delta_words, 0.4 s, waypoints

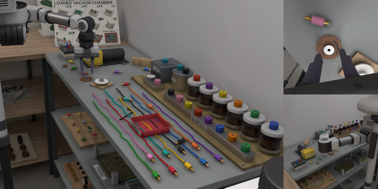R -232 635 1645, 1 100 0, 98 -1 21, 36. Base. Camera 680, 2 41 91, 100 -5 0

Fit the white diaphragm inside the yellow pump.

R right 50 up 30 near 40 tipaway 0 B500500500
